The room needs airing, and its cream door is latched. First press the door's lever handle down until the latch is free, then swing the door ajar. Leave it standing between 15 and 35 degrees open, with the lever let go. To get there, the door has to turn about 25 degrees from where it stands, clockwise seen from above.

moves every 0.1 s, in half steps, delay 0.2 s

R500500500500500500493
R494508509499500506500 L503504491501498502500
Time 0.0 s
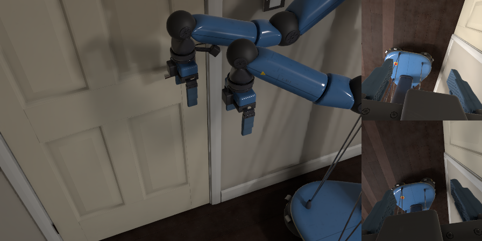C546 R489703472500600500467500595094e561668497 L525710449500600500467500595094e600676433

R482524524500498514486 L510508475499496503500
R472538542501496523500 L519516456501492504500
R463546557499496532492 L526524440502488506500
R463546567502494537500 L533526433501486509500
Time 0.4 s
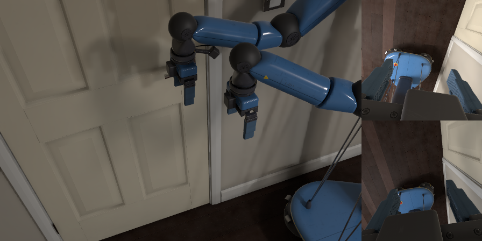C546 R486707475493600500466498594080e563670498 L527712445498600500465499594094e602678432

R468538571505494537493 L539524432501486509500
R475530571507494536500 L543522434500488507500
R480522572510494537493 L546520435500488507500
R485516572511494536500 L550518437500486507500
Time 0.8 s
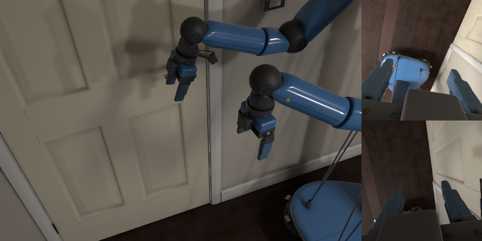C546 R478716490467594501465486593065e571682506 L534718430492600501456496590094e612687424

R490510573514494536500 L555514441500486507500
R496504572514494536500 L557510444498486508500
R504500572515494533500 L561508446498486508500
R504506572517496530500 L554506455499488506500
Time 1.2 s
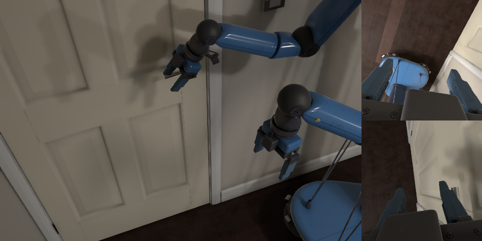C546 R475719507442581507466468589058e584692513 L546721416486599500447492585094e625696419

R502520573517496527494 L540504469501492504500
R498540563512496518500 L522502483499496503500
R491558549505500508486
R489558534
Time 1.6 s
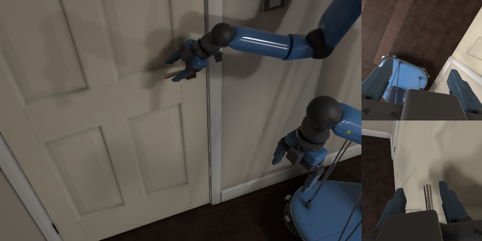C546 R476722522426566513471451582058e596699519 L556722408480598499441489580094e637701416

R491544523
R496524512
hold
hold
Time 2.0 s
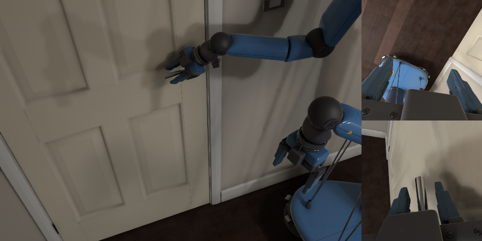C546 R474734529425564514472450582044e598700521 L556722407481598498441490580094e639702416

R502498499500500500460
R500500500499500498460
R498500501499500498460
R498500501500500500463
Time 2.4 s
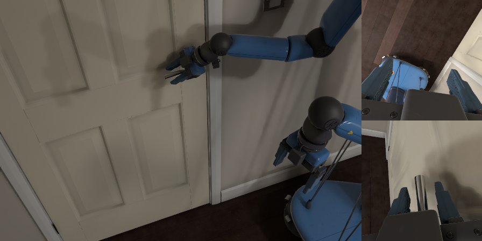C546 R474734529425564514472450582044e598700521 L557722407481598498441490580094e638702416

hold
hold
hold
hold
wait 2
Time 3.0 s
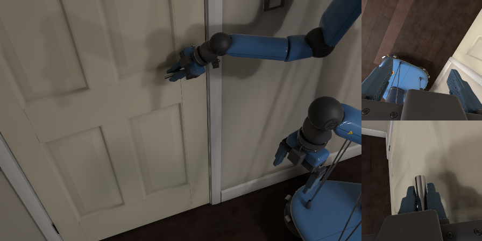C546 R474734529425565514472450582020e598700521 L557722407481598498441490580094e638702416

R501508502503500491500
R504516502509500480500
R507524503510498472500
R509530503510498465500
R510532505512498464500
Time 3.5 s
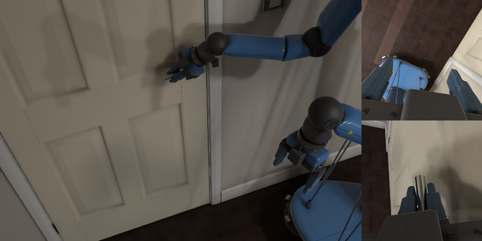C546 R474736530432571517468450580020e595699521 L557722407481598498441490580094e638702416

R513530506512498464500
R516530506512500464500
R516528506512500464500
R519526507509500466500
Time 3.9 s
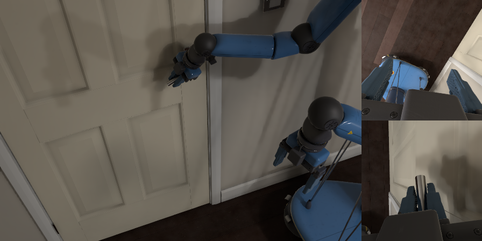C546 R476742530453585524454453576020e585694519 L557722407481598498441490580094e638702416

R518522505508500471500
R516516499506500477500
R514510489503502486500 L501498502
R515506469500506493500
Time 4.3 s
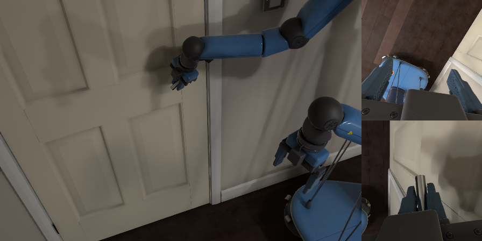C546 R480747531473591531444459572020e576687518 L557722407481598498441490580094e638702416

R516502447499510498500
R512496423497512509500
R508490406493514519500
R503486402493514526500
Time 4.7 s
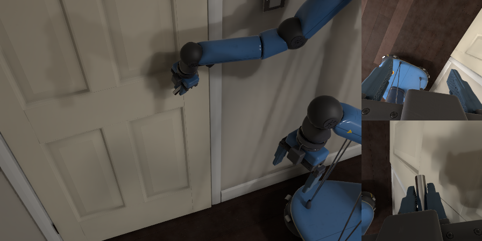C546 R482747524478592533448460575020e574685515 L556722408481598498441490580094e638702416

R497484407494514530500
R494482413494514530500
R492482417494512530500
R490480418496512531500
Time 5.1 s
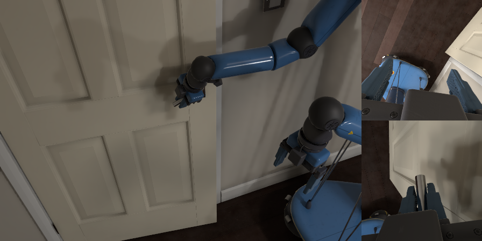C546 R482743503464587533466455582020e579688507 L557722407481598498441490580094e639702416

R489478417496512531500
R487478413497512533500 L499500498
R486478412498514530500
R485480414499514524500
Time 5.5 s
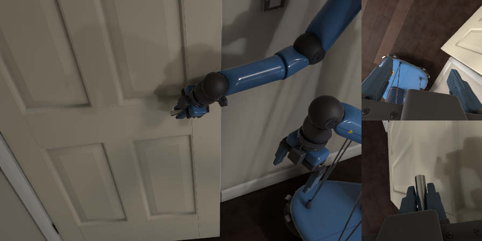C546 R480738484446576536489451586020e583688497 L557722408481598498441490580094e638702416

R486484423500512519500
R486488438500508514500
R488492455501506509500
R491494472500504507500
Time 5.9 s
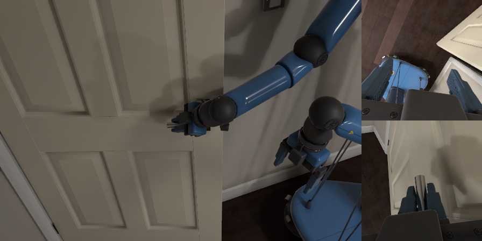C546 R478735468439567542505450586020e580683488 L557722407481598498441490580094e638702416

R492494484499502506500 L499500503
R494496494
R496496501
hold
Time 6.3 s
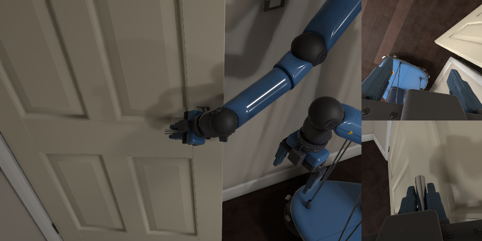C546 R477734461437563545510450586020e576675481 L557722407481598498441490580094e638702416

hold
R500500500500500500500
L501500502
hold
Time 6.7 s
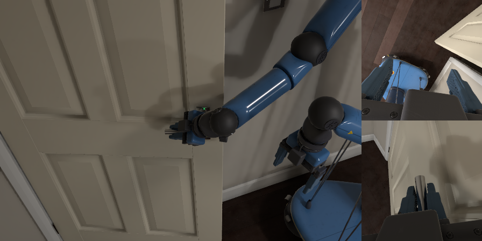C546 R477734461437563545510450586020e576675481 L557722407481598498441490580094e638702416

hold
R501500502500500500516 L500498500
hold
hold
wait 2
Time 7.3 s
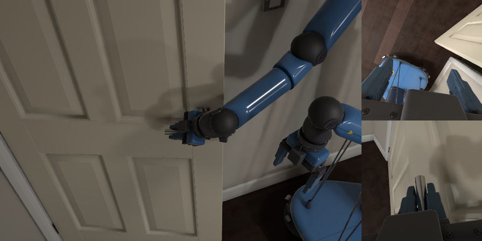C546 R477734461437563545510450586020e576675481 L557722407481598498441490580094e639702416

hold
R500498500500500500516
R503484493
R507466481498500501523
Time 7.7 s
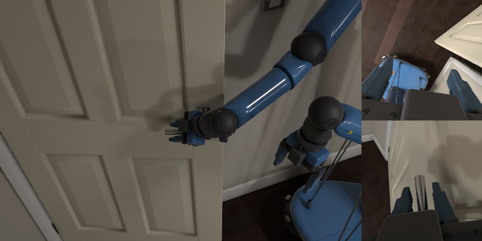C546 R477734461437563545510450586036e576675481 L557722407481598498441490580094e639702416

R514452462
R520444446500500500528
R517444434
R513452427
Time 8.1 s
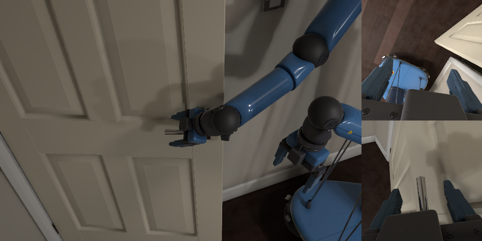C546 R478727457436563544510450586073e578676479 L557722407481598498441490580094e638702416

R510464434
R506476446
R503486467
hold
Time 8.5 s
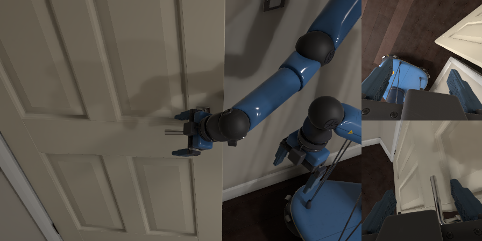C546 R481717442436563544510450586094e577667470 L557722407481598498441490580094e638702416

hold
hold
hold
hold
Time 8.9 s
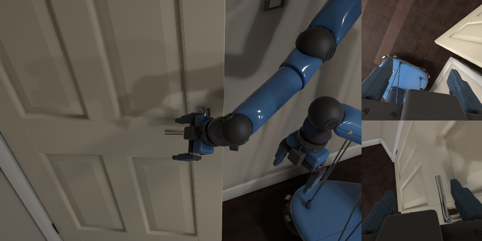C546 R482715438436563544511450586094e575662466 L557722407481598498441490580094e638702416

hold
hold
hold
hold
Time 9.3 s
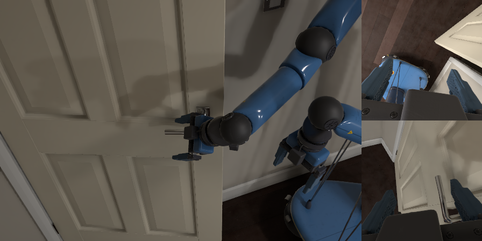C546 R482715438436563544510450586094e575662467 L557722407481598498441490580094e638702416

hold
hold
hold
hold
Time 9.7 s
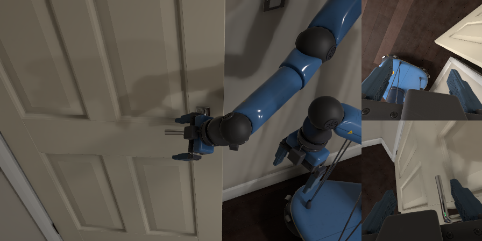C546 R482715438436563544510450586094e575662467 L557722407481598498441490580094e638702416

hold
hold
hold
hold
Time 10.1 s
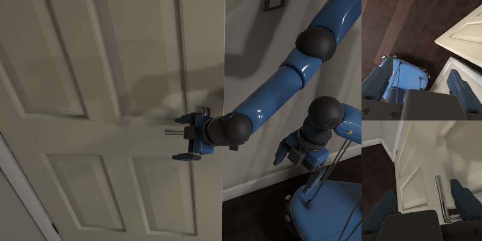C546 R482715438436563544510450586094e575662467 L557722407481598498441490580094e638702416

done
